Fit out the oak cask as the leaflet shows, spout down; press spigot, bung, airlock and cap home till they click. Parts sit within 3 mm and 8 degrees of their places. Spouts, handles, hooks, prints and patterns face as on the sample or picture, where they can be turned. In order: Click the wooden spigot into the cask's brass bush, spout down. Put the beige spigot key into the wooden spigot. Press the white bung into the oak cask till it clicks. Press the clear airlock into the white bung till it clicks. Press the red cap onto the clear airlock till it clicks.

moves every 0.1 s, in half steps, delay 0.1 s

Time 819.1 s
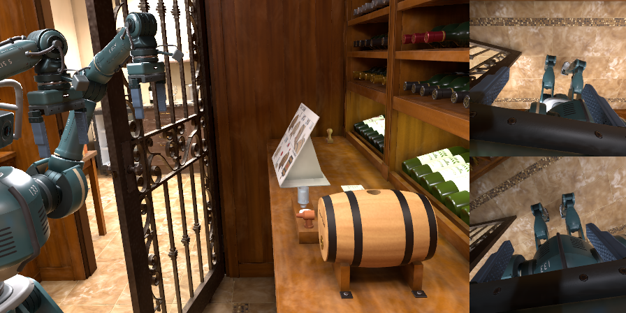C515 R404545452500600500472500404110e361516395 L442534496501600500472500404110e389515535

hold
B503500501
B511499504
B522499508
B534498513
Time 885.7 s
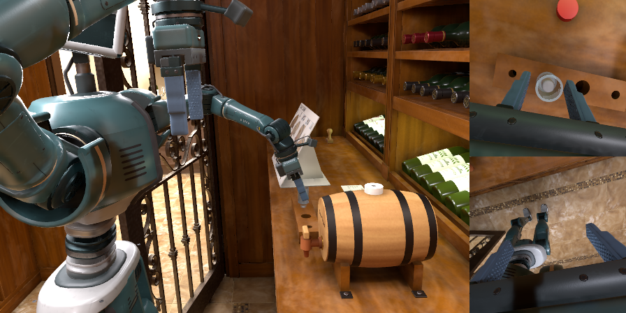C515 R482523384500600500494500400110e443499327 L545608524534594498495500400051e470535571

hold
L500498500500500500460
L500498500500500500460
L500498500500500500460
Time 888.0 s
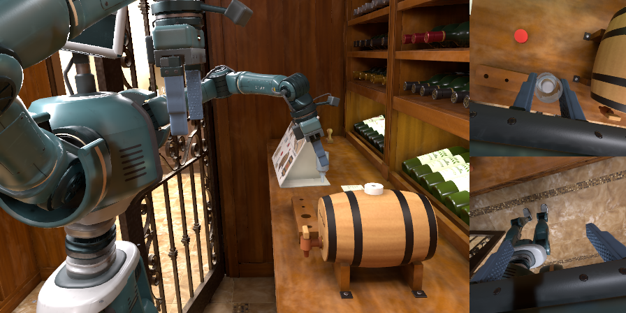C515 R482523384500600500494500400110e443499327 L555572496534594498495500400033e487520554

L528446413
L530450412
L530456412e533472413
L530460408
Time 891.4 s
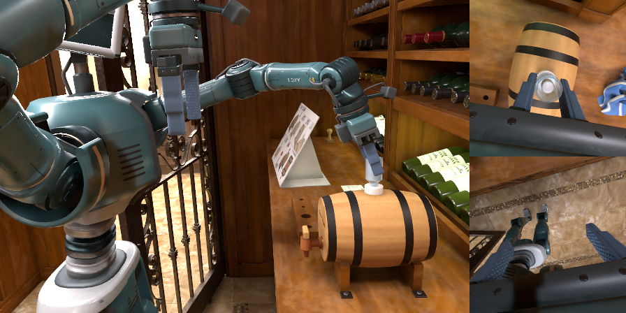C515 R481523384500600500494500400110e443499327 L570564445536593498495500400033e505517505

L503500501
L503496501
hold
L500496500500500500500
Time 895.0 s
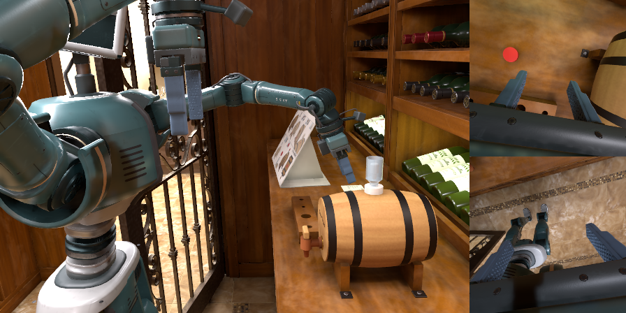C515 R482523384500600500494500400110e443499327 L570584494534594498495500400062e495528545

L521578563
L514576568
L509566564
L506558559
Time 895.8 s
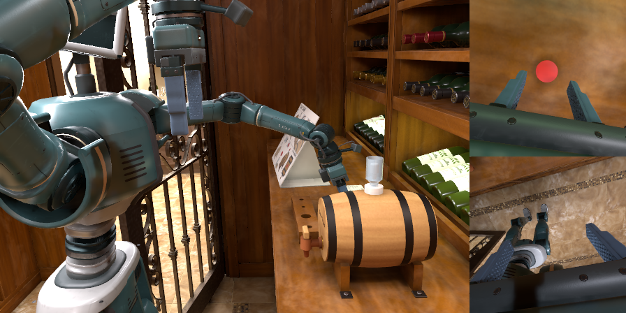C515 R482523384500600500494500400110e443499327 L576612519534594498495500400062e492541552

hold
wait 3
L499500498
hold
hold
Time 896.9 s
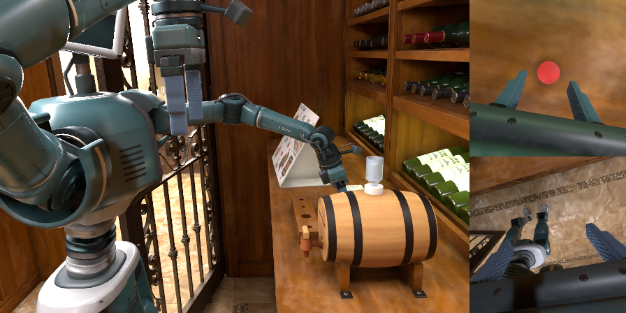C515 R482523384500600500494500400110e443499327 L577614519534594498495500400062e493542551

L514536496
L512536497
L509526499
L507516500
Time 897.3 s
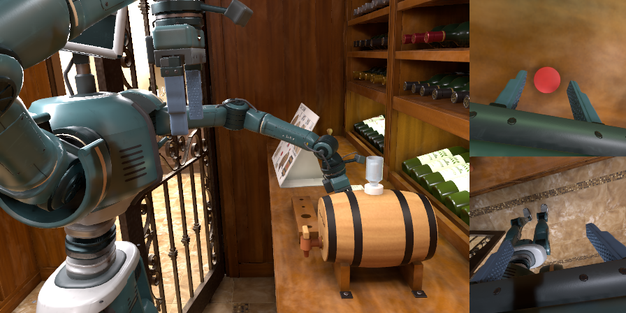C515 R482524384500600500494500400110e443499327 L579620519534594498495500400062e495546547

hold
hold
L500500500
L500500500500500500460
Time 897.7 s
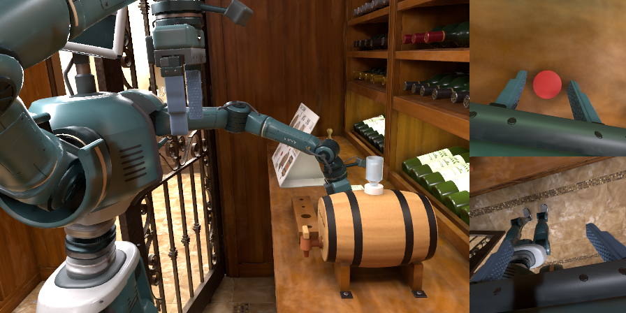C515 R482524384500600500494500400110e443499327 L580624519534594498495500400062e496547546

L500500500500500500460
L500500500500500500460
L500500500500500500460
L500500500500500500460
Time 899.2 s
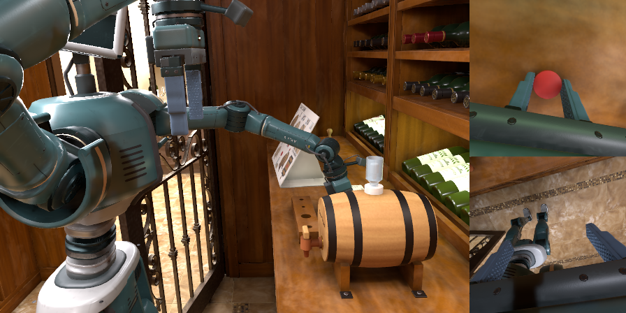C515 R482524384500600500494500400110e443499327 L580622519534594498495500400039e495546547

L499430477499500496500e497460509
L498418465501500494500
L497414456501500494500
L497406449498500494500
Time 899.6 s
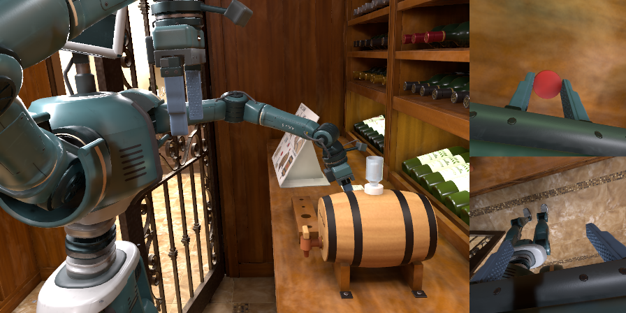C515 R482524384500600500494500400110e443499327 L580610515536593498495500400039e495539548

L496406447498500494500
L496408447500500493500
L498406446500500493500
L499408448500500493500
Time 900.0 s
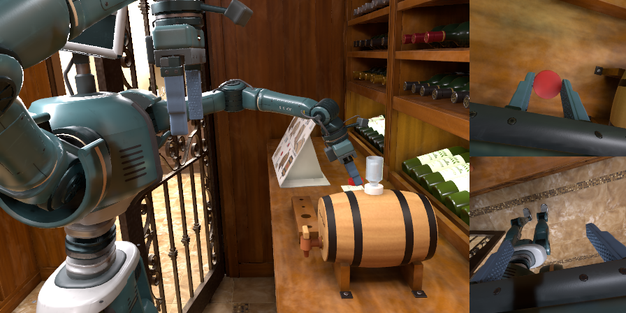C515 R482523384500600500494500400110e443499327 L579588503541591498495500400039e495530547

L496410447500500493500
L494412444500500493500
L486420440498500494500
L479428432e503456469
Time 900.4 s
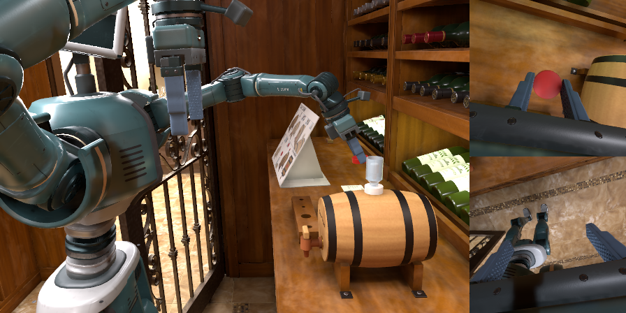C515 R482524384500600500494500400110e443499327 L578571493546589498495500400039e496522543

L469440425
L462448419502500499500
L459456414
L464460414
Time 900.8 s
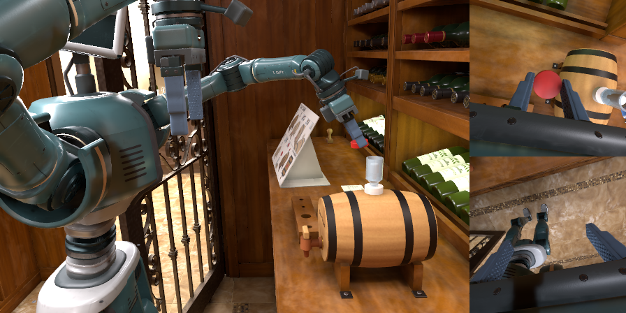C515 R482524384500600500494500400110e443499327 L572556476548588498495500400039e497514535

L476472410
L490484410
L502498414
L510506426
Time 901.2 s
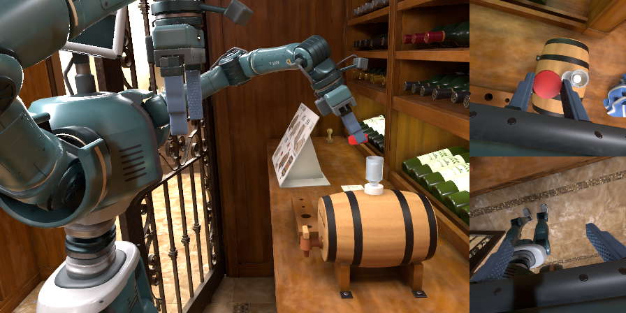C515 R482523384500600500494500400110e443499327 L566549458548588498495500400039e500509522

L512508446
L511506466
L504504485
hold
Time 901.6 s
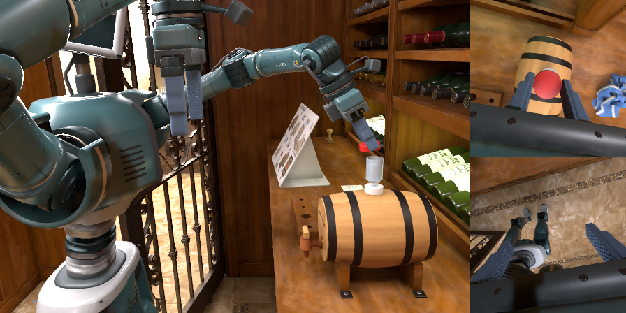C515 R482524384500600500494500400110e443499327 L568551445548588498495500400039e502510510

L500500500
hold
hold
L503506501498500501500
L504512502
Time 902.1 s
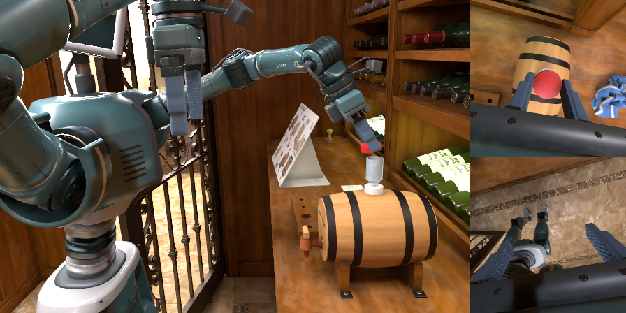C515 R482524384500600500494500400110e443499327 L568551445548588498495500400039e502510510

L506518501
L506518501
L504514499
L504508499
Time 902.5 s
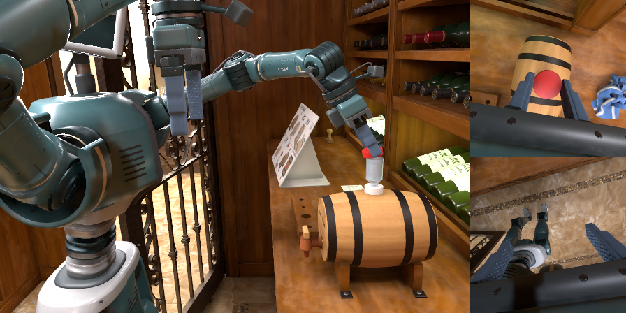C515 R482524384500600500494500400110e443499327 L569554445548588497495500400039e503512510

L507506500
L509504499501500502500
L507502500502500506500
L507500500499500510500
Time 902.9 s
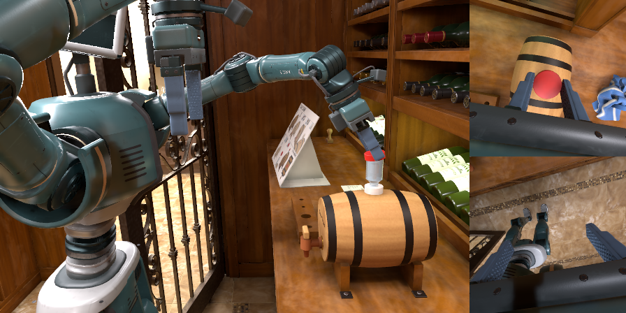C515 R482523384500600500494500400110e443499327 L570555445547588497495500400039e503513509

L507502500500500514500
L506504501500500517500
L503506501500500514500
L500508500501500509500
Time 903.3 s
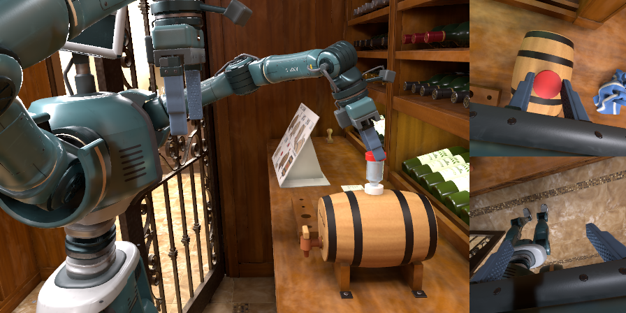C515 R481523384500600500494500400110e443499327 L571556445537593497495499400039e504514505

L498510501
L498510501501500502500
hold
hold
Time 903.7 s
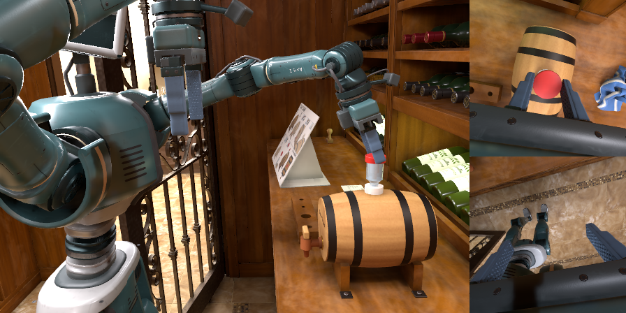C515 R482523384500600500494500400110e443499327 L571557445533594498495500400039e504515503

L500506500
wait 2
L500514500
L500522500
L502530499
L503536501
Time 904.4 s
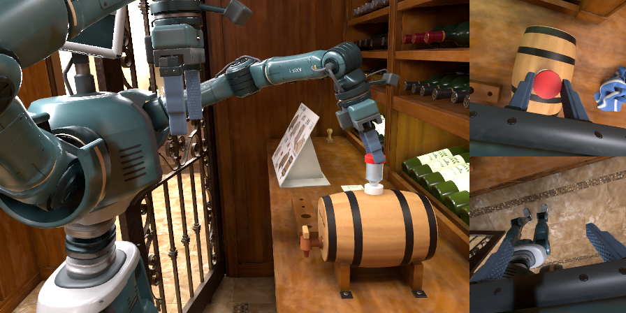C515 R481523384500600500494500400110e443499327 L570557445534594498495499400039e504515504

L503536501
hold
L504536499
hold
L503534501
L503516501
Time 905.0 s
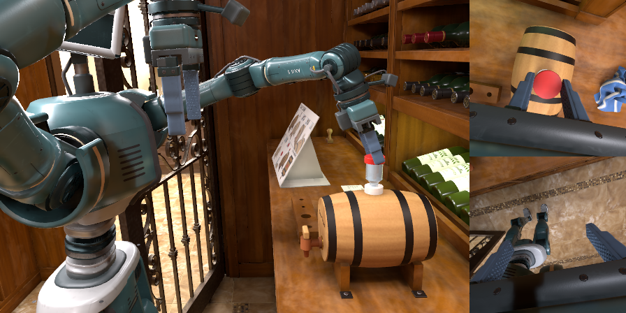C515 R481523384500600500494500400110e443499327 L570558445535594498495499400039e504516504

L503500501
L500496500
hold
L500496500
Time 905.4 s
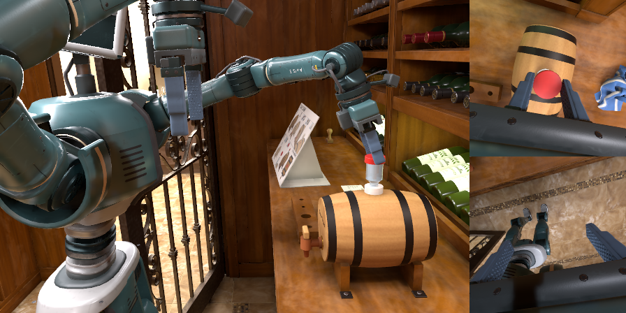C515 R482524384500600500494500400110e443499327 L570558445533594498495500400039e504515503

hold
L500500500
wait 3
L500500500500500500530
hold
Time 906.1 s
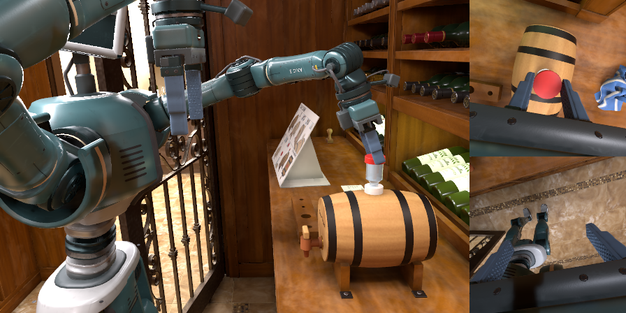C515 R482523384500600500494500400110e443499327 L570558445533594498495500400039e504515503

hold
hold
hold
hold
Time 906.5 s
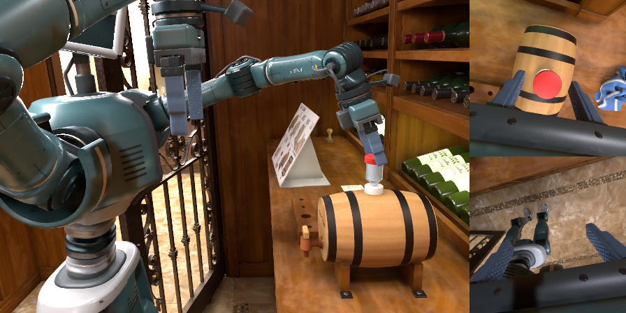C515 R482523384500600500494500400110e443499327 L570558445533594498495500400069e504515503

L500500500500500500510
L497490499
L493478500
L482466502
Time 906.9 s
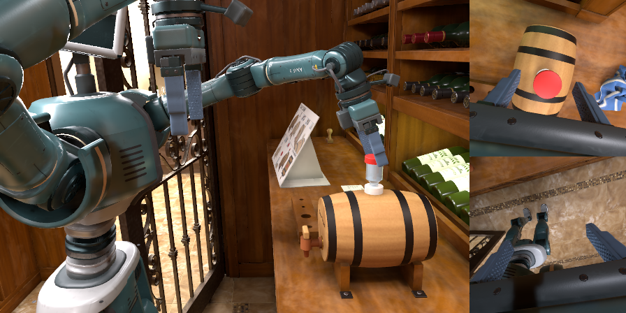C515 R482524384500600500494500400110e443499327 L570557445533594498495500400079e504515503

L466462503
L446464505501500497500
L428470508499500496500
L415480509499500496500
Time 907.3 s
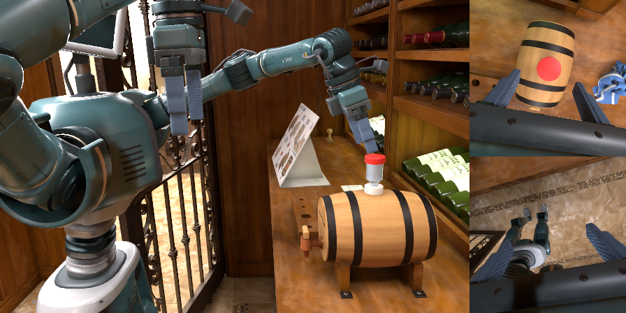C515 R482524384500600500494500400110e443499327 L563550445534594498495500400079e502510508

L406488510499500496500
L403492510
L403494510501500497500
L403494510499500496500
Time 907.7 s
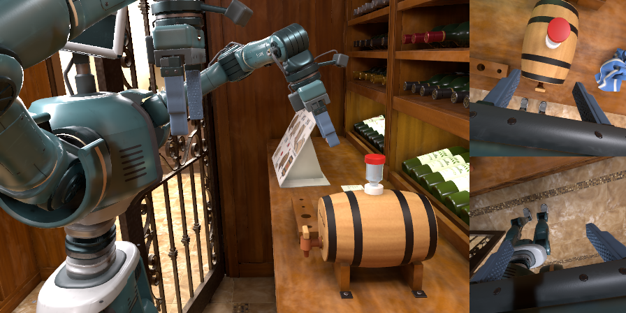C515 R482523384500600500494500400110e443499327 L545546448538593498495500400079e498505519

L403492510499500496500e475474531
L410494510501500497500e477474523
L422494506501500497500
L443496505
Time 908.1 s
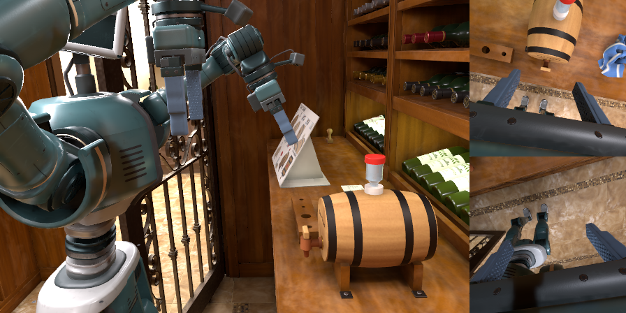C515 R482524384500600500494500400110e443499327 L527545449541591497495500400079e494500526

L463498503
L482500502
L494500502
L500500500500500500500
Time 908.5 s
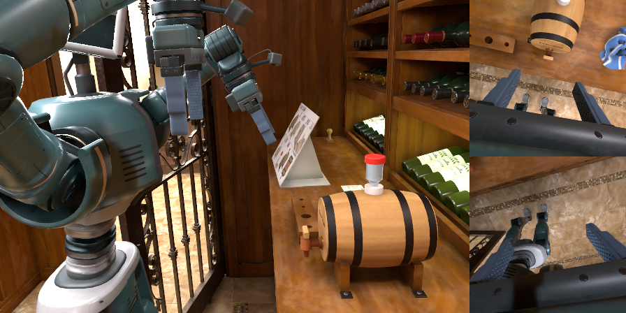C515 R482523384500600500494500400110e443499327 L516544451542591497495500400079e492498527

hold
hold
hold
hold
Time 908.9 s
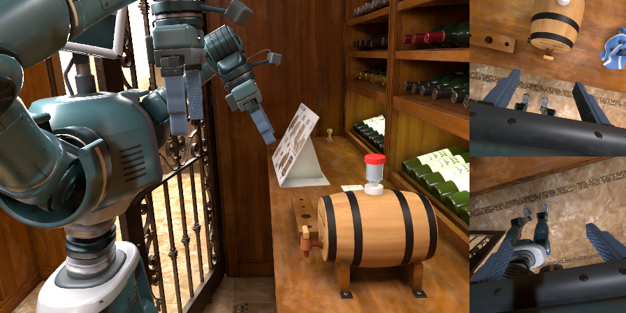C515 R482523384500600500494500400110e443499327 L516544451542591497495500400079e492498527

hold
hold
hold
hold
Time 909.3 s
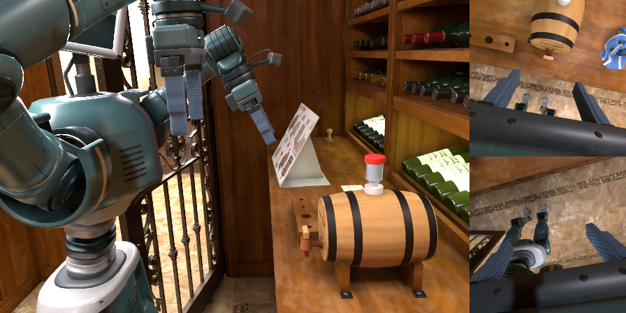C515 R482523384500600500494500400110e443499327 L516544451542591497495500400079e492498527

done
